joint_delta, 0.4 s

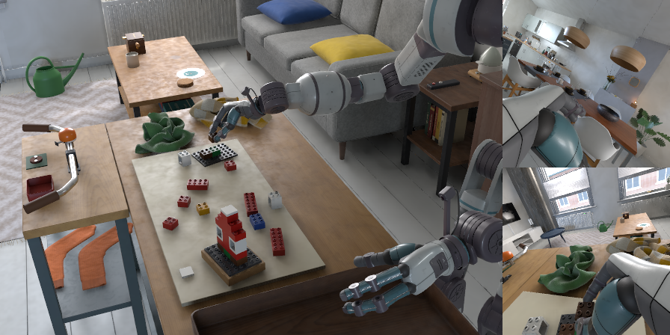R joints -18 34 38 106 1 -59 115, 388 -827 82, 67 -21 -71, -32 -95 -2, 14, tips 21 34 153, 23 81 154, 9 56 78. L joints 28 25 -17 114 12 -41 83, 762 120 287, 57 -72 -39, -82 -53 -22, 119, tips 21 14 152, 30 -130 154, 6 -130 154. Torso joints 545. Base. Camera 1413 649 1030, -53 -67 -52, -77 64 -4

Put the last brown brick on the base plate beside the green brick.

R449481506505526579475486t501511497i501490497m500499501 L502499500501499498500500 T499
